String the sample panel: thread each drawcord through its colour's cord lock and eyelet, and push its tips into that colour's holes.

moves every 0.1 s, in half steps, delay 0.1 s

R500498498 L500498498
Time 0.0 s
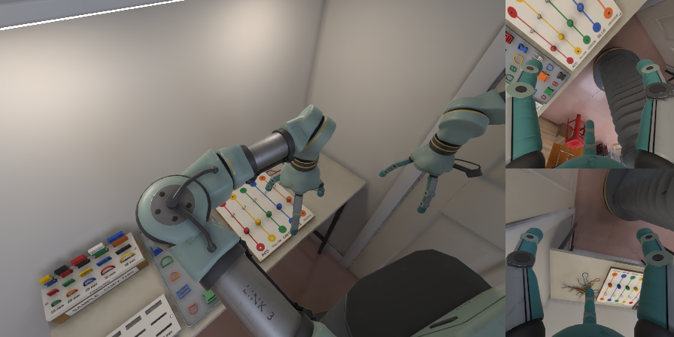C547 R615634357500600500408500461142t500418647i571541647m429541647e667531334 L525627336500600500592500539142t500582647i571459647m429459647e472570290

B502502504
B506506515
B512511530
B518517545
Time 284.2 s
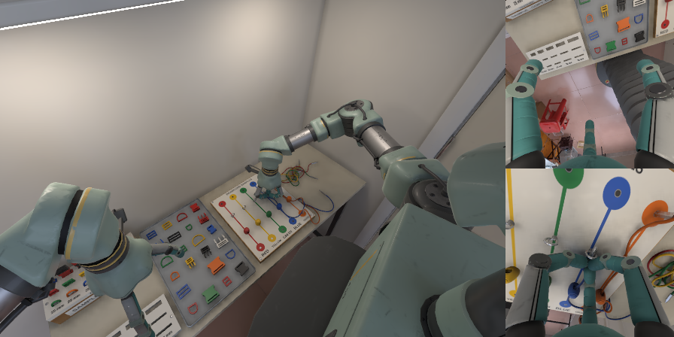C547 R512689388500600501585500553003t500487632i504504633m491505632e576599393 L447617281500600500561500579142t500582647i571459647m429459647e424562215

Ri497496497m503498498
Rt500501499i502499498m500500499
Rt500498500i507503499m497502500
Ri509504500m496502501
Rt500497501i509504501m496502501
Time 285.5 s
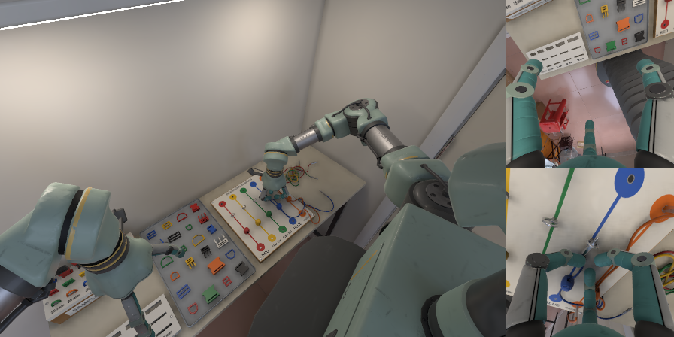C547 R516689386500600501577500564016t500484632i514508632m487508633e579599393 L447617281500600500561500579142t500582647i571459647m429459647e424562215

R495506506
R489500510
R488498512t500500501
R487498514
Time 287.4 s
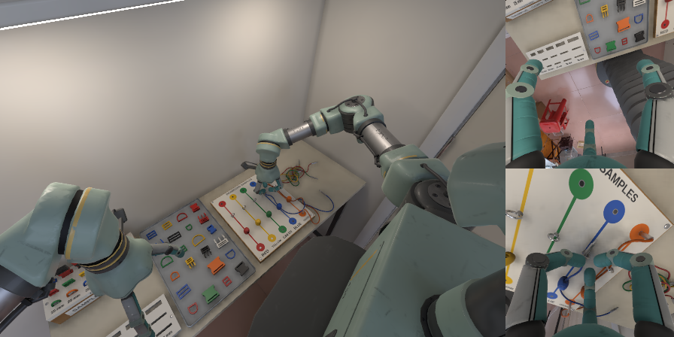C547 R510684392500600500572500570015t500484632i513507632m487508633e575596393 L447617281500600500561500579142t500582647i571459647m429459647e424562215

R482508516
R490514508
R497520501
R501520498
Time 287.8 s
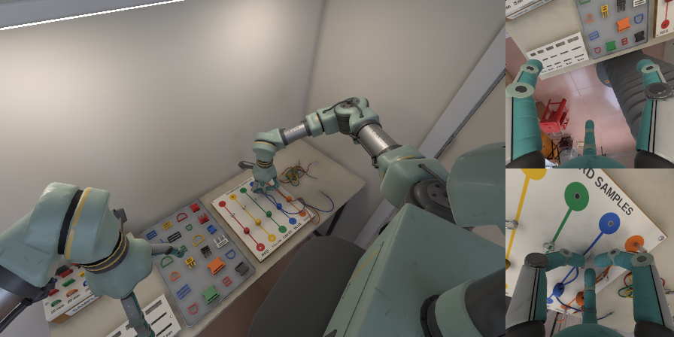C547 R508686394500600500570500572017t500483632i514508632m486509633e572597393 L447617281500600500561500579142t500582647i571459647m429459647e424562215

R502520496
R501518498
hold
R501504498
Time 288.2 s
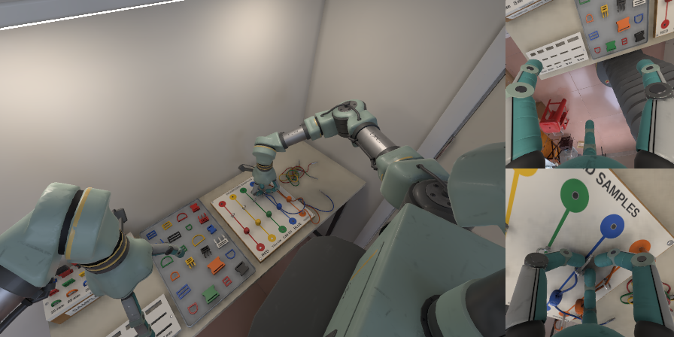C547 R508691394500600500570500572017t500483632i514508632m486509633e571600392 L447617281500600500561500579142t500582647i571459647m429459647e424562215

hold
hold
Rt500505500i496498500m504497500
hold
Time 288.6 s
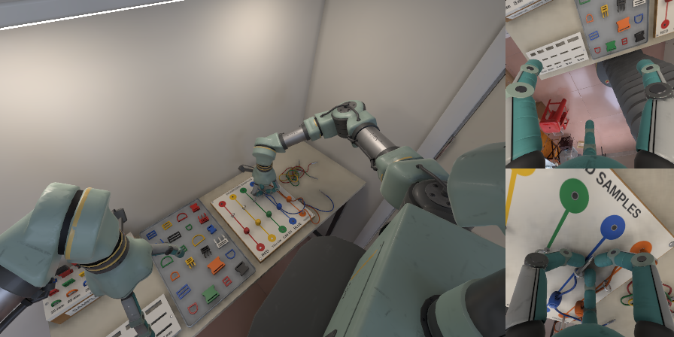C547 R507691394500600500570500572017t500483632i514508632m486509633e571600392 L447617281500600500561500579142t500582647i571459647m429459647e424562215

Rt500505500i496498500m504497500
Rt500499500i496497500m504497500
Ri500499500m505497500
Rt500501499i499499499m501499499
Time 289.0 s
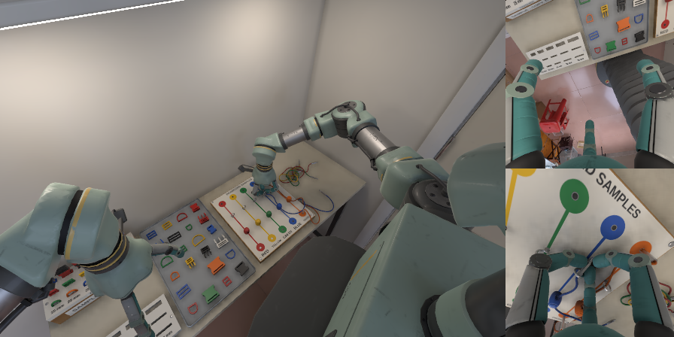C547 R507691394500600500570500572009t500486633i511507633m490506633e571600392 L447617281500600500561500579142t500582647i571459647m429459647e424562215

Rt500505497i497498497m502499497
Rt500507496i494496495m504497495
Rt500507496m505496495
Rt500506497i496496497
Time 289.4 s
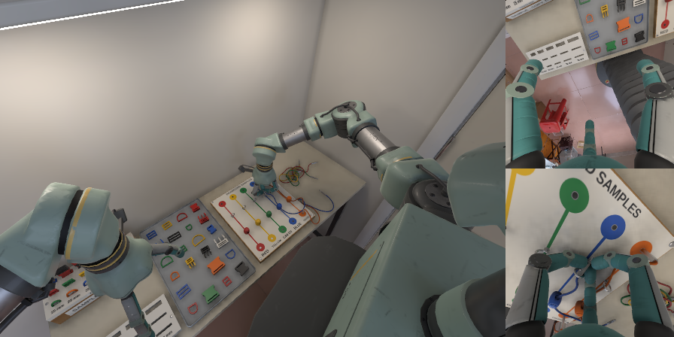C547 R507691394500600500570500572005t500488632i508506631m493505631e571600392 L447617281500600500561500579142t500582647i571459647m429459647e424562215

R494494504499492502500i498496498m503496497
R482490512499480502500
R467488525500472500500m503495497
R458490536502472501500
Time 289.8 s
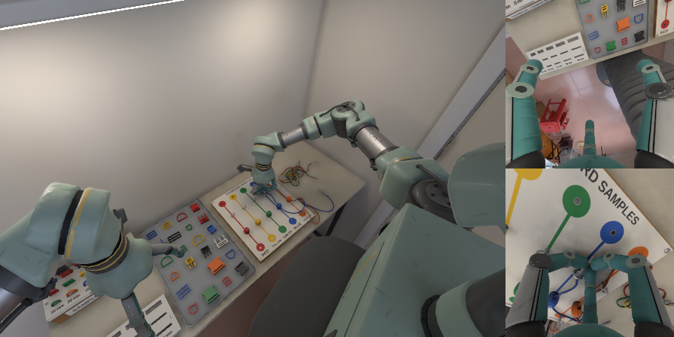C547 R506690396500600500565501576004t500488632i507506631m493505631e570600392 L447617281500600500561500579142t500582647i571459647m429459647e424562215

R453492542500474500500i496496497m504496497
R451494546500478500500
R459498538502482501500
R478504521502488501500
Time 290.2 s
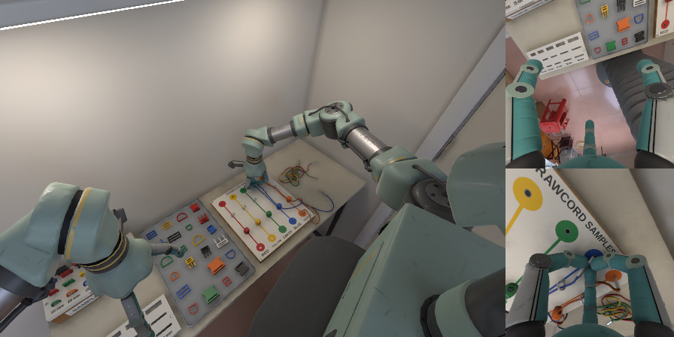C547 R497690404500600499552500586004t500488632i507506631m493505631e561600391 L447617281500600500561500579142t500582647i571459647m429459647e424562215

R493508506
hold
hold
R503498497
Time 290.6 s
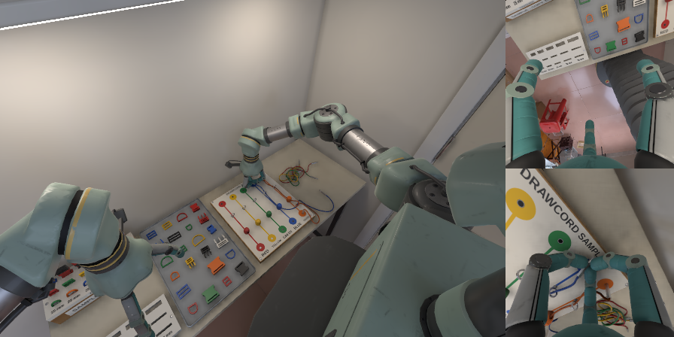C547 R495691406500600500548500588004t500488632i507506631m493505631e557601390 L447617281500600500561500579142t500582647i571459647m429459647e424562215

hold
hold
Rt500504497i497497497m504497497
Rt500501499i501499499m500499499
Rt500498500i505501501m495502501
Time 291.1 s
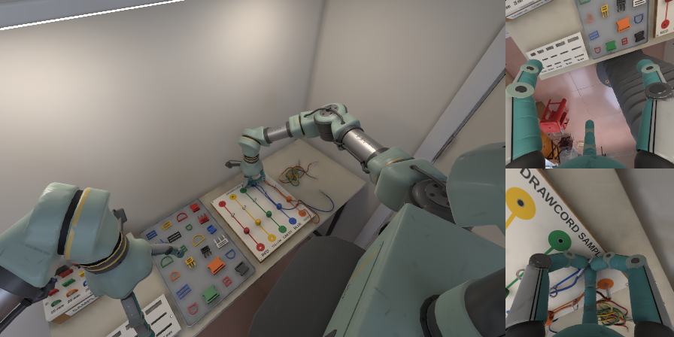C547 R495691406500600500548500588004t500488632i507506631m493505631e557601390 L447617281500600500561500579142t500582647i571459647m429459647e424562215

Rt500496501i506502502m493503502
Ri507502502m493503502
Rt500497501m495502501
Rt500497501i502501501
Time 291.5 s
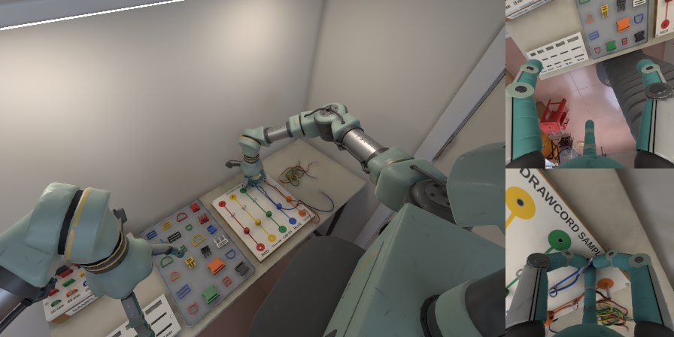C547 R495691406500600500548500588013t500485632i512507632m488508632e557601390 L447617281500600500561500579142t500582647i571459647m429459647e424562215

hold
R502490496500502500500
R504472495500504500500
R516462490500516500500t500501500m500499500
